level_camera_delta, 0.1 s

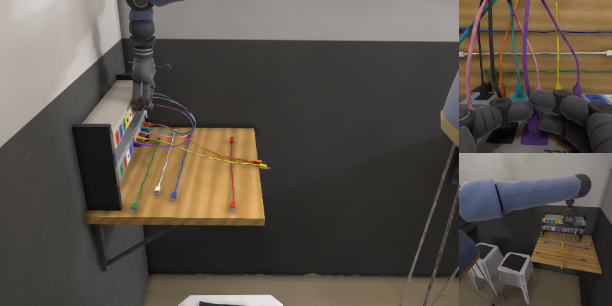R -276 499 1266, -5 100 6, -8 6 -100, 0, tips 0 -15 159, 15 2 160, -15 13 161. Base. Camera 1557, 0 47 88, 100 -1 0

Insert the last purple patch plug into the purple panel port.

R485500498501498505500t500518488i500486491m500483490 B500500500
